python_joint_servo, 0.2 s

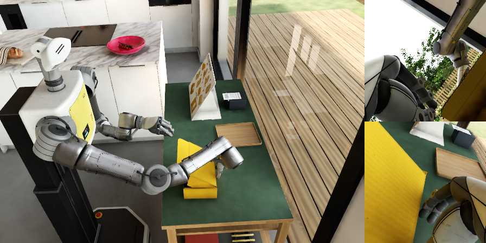R joints 59 18 -45 55 85 -73 -40, 701 -21 884, -24 1 -97, 21 98 -4, 44, tips 14 21 134, 25 80 136, 7 81 135, -11 43 72. L joints -10 21 -44 135 -47 -42 33, 475 104 1035, 79 -2 -62, -57 38 -73, 0, tips 18 -43 132, 26 -55 136, 6 -54 135, -11 -45 65. Torso joints 813. Base. Camera 568 -995 1967, -2 79 -61, 100 -1 -5
right.servo_j([1.029, 0.308, -0.792, 0.964, 1.477, -1.265, -0.695])
right.gripper.move(0.044)
right.move_thumb(0.014, 0.021, 0.134)
right.move_index(0.025, 0.080, 0.136)
right.move_middle(0.007, 0.081, 0.135)
right.move_ring(-0.011, 0.043, 0.072)
left.servo_j([-0.167, 0.365, -0.764, 2.352, -0.821, -0.733, 0.577])
left.gripper.move(0.000)
left.move_thumb(0.018, -0.043, 0.132)
left.move_index(0.026, -0.055, 0.136)
left.move_middle(0.006, -0.054, 0.135)
left.move_ring(-0.011, -0.045, 0.065)
torso.move(0.813)
base.move(0.000, 0.000, 0.000)

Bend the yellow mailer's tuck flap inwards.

right.servo_j([1.032, 0.306, -0.793, 0.959, 1.478, -1.269, -0.697])
right.move_index(0.025, 0.081, 0.136)
left.servo_j([-0.212, 0.183, -0.809, 2.270, -1.040, -0.717, 0.717])
left.move_thumb(0.017, -0.040, 0.134)
left.move_index(0.027, -0.056, 0.136)
left.move_middle(0.006, -0.056, 0.136)
left.move_ring(-0.011, -0.043, 0.071)
